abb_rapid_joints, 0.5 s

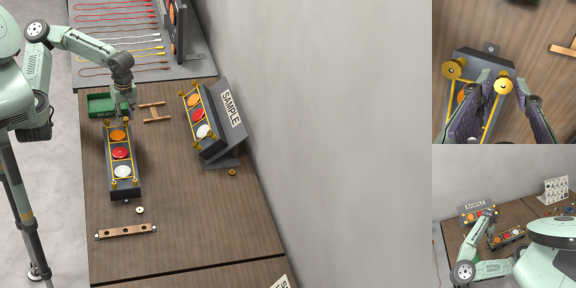R joints -67 111 70 130 -119 -91 -154, 553 -28 101, 0 0 -100, 100 -5 0, 31. Torso joints 614. Base. Camera -49 -1414 1423, 43 58 -70, 83 -55 6
MoveAbsJ [-67.1,111.4,69.6,130.1,-119.5,-90.7,-154.4], vmax, fine, tool0;
g_MoveTo 30.7;
Set_torso [614.3];
Set_base [0.0,0.0,0.0];

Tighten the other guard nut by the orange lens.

MoveAbsJ [-63.2,102.9,66.3,130.1,-115.6,-99.1,-114.7], vmax, fine, tool0;
g_MoveTo 15.7;
Set_base [0.0,-0.1,0.0];
